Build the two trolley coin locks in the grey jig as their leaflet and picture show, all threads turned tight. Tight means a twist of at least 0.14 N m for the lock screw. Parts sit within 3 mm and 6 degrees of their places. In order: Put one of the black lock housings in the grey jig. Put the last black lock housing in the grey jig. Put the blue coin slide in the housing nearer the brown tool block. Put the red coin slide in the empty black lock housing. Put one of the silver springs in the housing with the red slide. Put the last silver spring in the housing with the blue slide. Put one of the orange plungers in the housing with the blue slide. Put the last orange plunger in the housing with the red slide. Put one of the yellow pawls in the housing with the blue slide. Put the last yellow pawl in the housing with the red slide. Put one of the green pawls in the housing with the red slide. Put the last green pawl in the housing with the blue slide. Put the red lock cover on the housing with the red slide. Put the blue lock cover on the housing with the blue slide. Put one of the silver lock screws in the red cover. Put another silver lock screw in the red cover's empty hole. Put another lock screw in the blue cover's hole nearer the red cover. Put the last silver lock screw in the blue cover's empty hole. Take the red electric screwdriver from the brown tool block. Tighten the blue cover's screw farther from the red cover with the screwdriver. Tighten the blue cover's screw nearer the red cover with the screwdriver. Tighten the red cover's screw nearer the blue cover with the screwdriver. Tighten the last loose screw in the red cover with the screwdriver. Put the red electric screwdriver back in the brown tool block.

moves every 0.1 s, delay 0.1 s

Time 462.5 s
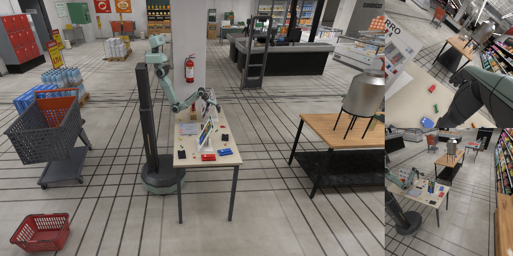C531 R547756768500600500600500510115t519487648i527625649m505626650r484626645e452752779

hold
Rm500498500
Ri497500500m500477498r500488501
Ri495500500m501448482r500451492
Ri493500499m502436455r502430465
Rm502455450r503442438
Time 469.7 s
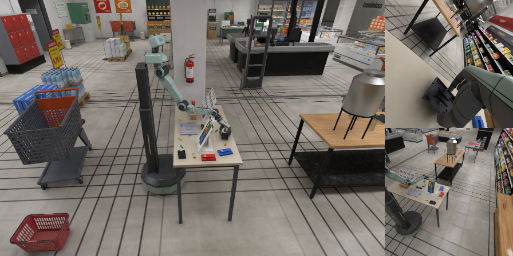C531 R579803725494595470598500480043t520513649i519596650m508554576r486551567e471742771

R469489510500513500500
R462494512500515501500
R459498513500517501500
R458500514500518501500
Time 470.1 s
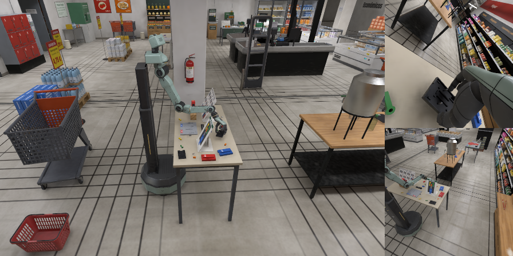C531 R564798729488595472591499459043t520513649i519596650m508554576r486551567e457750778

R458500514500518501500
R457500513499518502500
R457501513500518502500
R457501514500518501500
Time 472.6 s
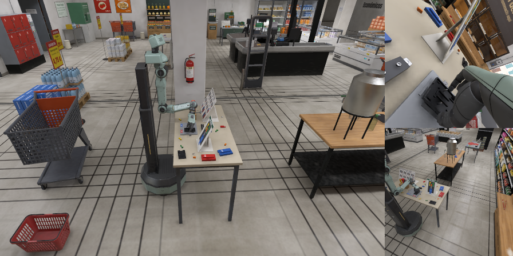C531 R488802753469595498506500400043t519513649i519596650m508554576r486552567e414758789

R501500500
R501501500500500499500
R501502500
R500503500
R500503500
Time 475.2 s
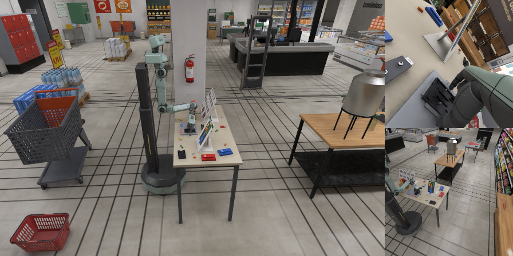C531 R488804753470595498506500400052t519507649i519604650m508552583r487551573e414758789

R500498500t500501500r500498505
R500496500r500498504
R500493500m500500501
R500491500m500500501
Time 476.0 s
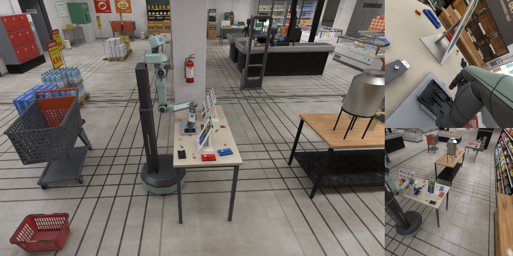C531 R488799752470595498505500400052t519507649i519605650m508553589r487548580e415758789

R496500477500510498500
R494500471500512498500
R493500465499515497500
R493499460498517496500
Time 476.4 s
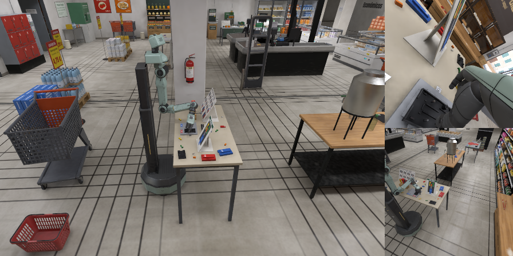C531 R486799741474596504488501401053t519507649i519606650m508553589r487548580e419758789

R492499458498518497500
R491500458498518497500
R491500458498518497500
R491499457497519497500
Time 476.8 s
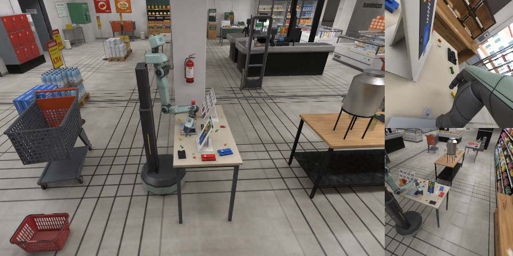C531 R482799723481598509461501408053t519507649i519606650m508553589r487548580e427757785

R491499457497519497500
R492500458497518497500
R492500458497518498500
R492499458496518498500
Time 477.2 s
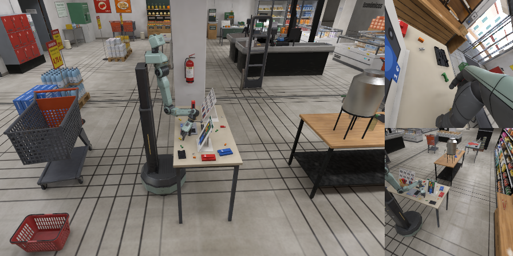C531 R479799704489599511437501423053t519507649i519606650m508553589r487548580e436755775

R492499458496518498500
R491499458496518498500
R491499458496519498500
R492499459496518498500
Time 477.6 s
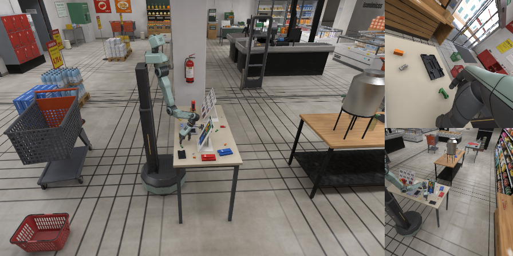C531 R476799687494599509420500440053t519507649i519606650m508553589r487548580e442752765

R493499461496517499500
R493499464496516499500
R494499467496514499500
R494499471497513499500
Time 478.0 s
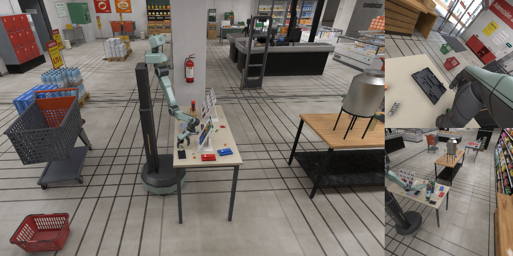C531 R473799670498600505407500464053t519507649i519606650m508553589r487548580e449745750

R495499475497511499500
R496499479497509500500
R497500482498508500500
R498502488499505500500
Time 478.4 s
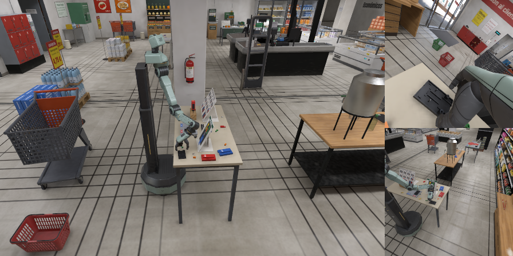C531 R471799657500600501401500483053t519507649i519606650m508553589r487548580e453736737

R499505495499502500500
R500505499
R500502500
hold
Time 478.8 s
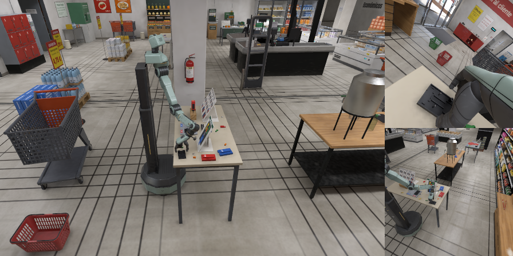C531 R470801654500600500401500486053t519507649i519606650m508553589r487548580e454735735

hold
hold
hold
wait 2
R500506501
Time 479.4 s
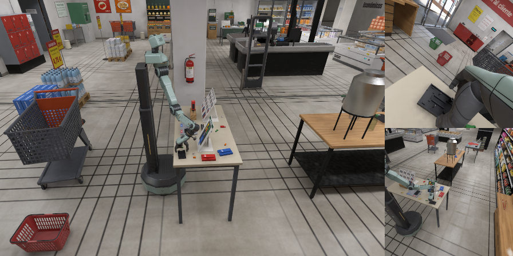C531 R470801654500600500401500486053t519507649i519606650m508553589r487548580e454735735

R499511501
R499514501
R500513500
R500510500
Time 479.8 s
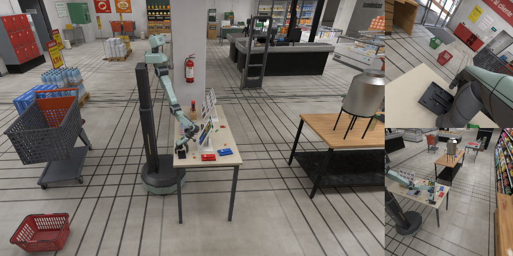C531 R470806655500600500401500486053t519507649i519606650m508553589r487548580e454735735

R500507500
hold
hold
Rt500502500i500499500
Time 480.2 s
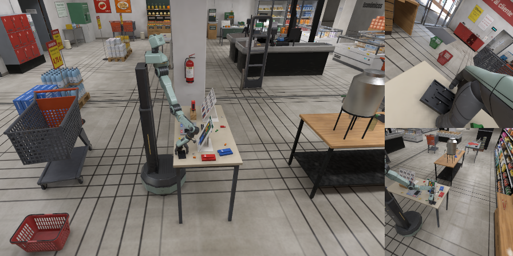C531 R470808655500600500401500486053t519507649i519606650m508553589r487548580e454734734

Rt500505500i500496500
hold
Rt500504500i500496500
Rt500504500i500496500
Rt500504500i500496500
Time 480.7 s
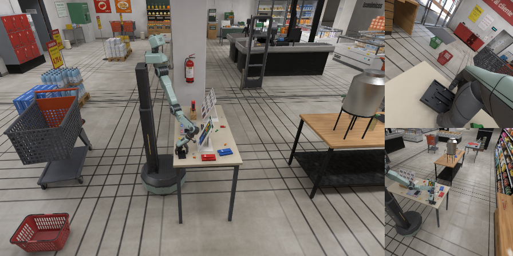C531 R470808655500600500401500486046t519512649i519601650m508553589r487548580e454735734

Rt500504500i500495500
Rt500501500i500498500
Rt501506500i501494500m500500498r500500498
Rt501512499i502489499m500500496r500500496
Rt501513499i502488499
Rt500514499i501487499m500500496r500500496
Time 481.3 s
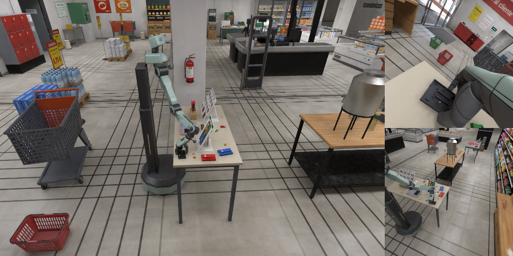C531 R470808655500600500401500486042t520514649i520598650m508553587r487548577e454735734

Rm500500496r500500497
Rm500500496r500500497
Ri501487499m500500496r500501497
hold
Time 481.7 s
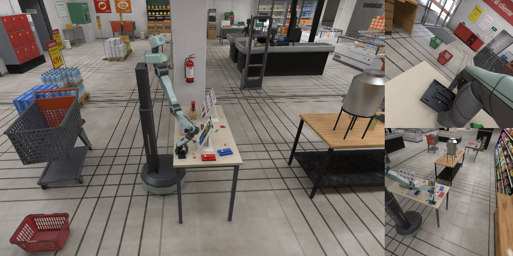C531 R470808655500600500401500486042t519514649i520598650m508553582r487548573e454735734

Rt501514499m500500496r500501497
R500499500
R500497500m500501497r500501497
R500494500
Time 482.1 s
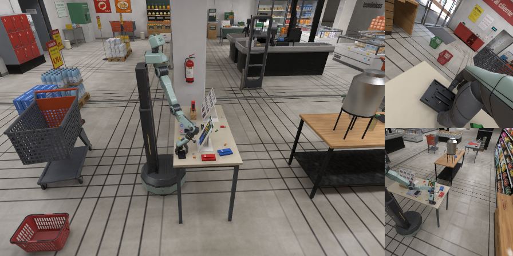C531 R470808655500600500401500486042t519514649i520598650m508553577r487550569e454735735

R500491501
R500487501r500502499
R500484500
R500482500
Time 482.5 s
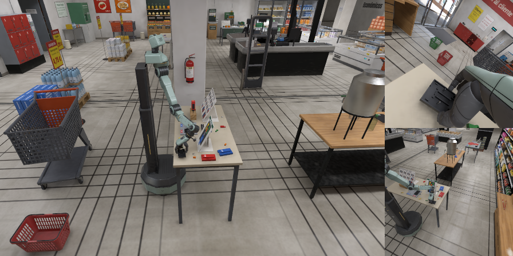C531 R470803655500600500401500486042t519514649i520598650m508554576r487552567e454735735

R500483500
R500486500
R500491500
R500494500
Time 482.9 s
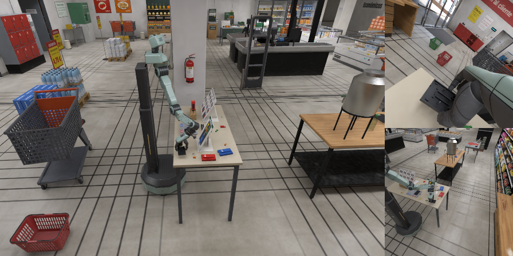C531 R470797655500600500401500486042t519514649i520598650m508554576r487552567e453736736

hold
hold
hold
R500499500 B497500503
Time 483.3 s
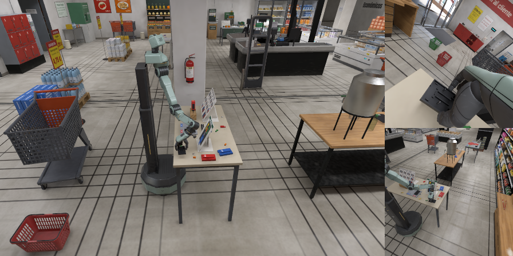C531 R470796655500600500401500486042t519514649i520598650m508554576r487552567e453736736

B490500511
B479500522
B468499533
R497499501 B459498542
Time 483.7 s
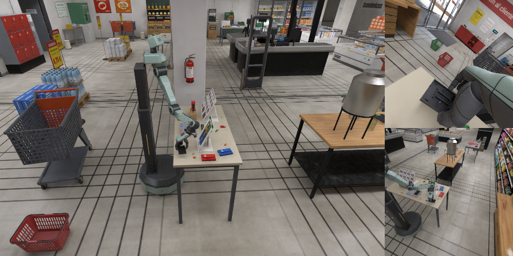C531 R470796658499600500402499480042t519514649i520598650m508554576r487552567e448736738

B452498549
B447498553
B445497557
R501500500 B444497559
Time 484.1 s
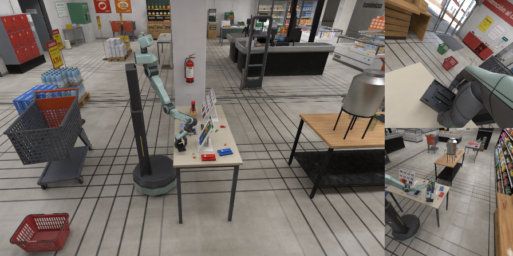C531 R467795668500600500407500464042t519515649i520598650m508554576r487552567e433736743

B445497556
B450497551
R500500499 B456498544
B464499535
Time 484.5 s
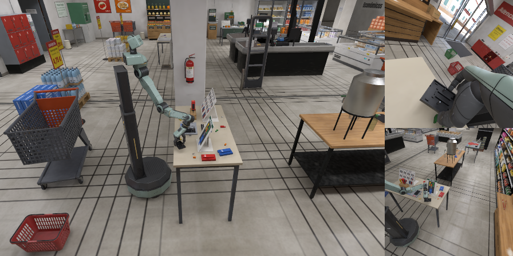C531 R463795676500600500414500449042t519515649i520598650m508554576r487552567e418736745

B473499527
R501500500 B484499517
R500500500
hold
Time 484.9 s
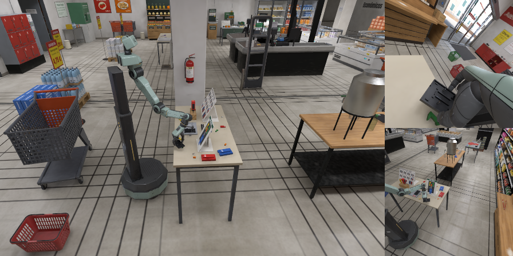C531 R461795678500600500417500445042t519515649i520598650m508554576r487552567e412736745

hold
hold
hold
R502495504500498500500
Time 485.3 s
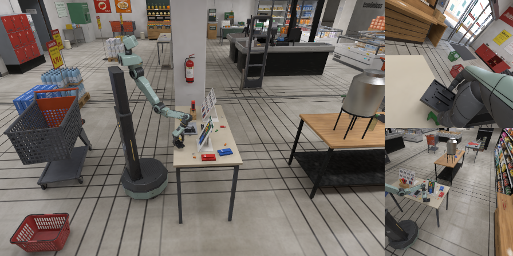C531 R462796678500600500416500445042t519515649i520598650m508554576r487552567e412736745

R507493510500496500500
R513495518500494500500
R518498524500492500500
R522500531500490500500
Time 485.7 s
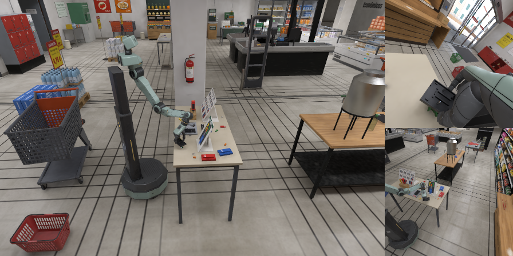C531 R466794684500600500421500439042t519515649i520598650m508554576r487552567e412737748

R525500536500489500500
R526500541500487500500
R526499544500486500500
R524500546501486500500
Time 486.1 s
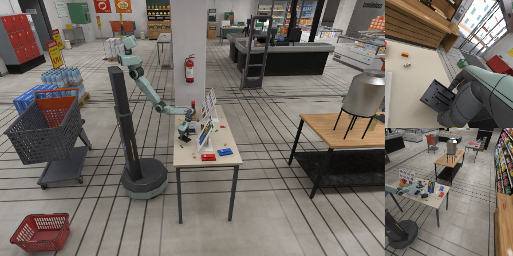C531 R477794701500600499433499425042t519515649i520598650m508554576r487552567e414739756

R522499547501487499500
R518500548500487499500
R515500549500486500500
R512500551501486500500
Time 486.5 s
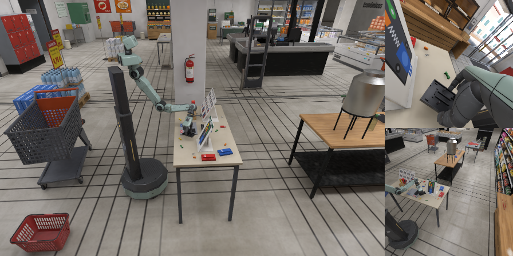C531 R486794722500600499450499413042t519515649i520598650m508554576r487552567e413741767

R509500551501486500500
R505500551501487500500
R502499552501487500500
R499500552501487500500
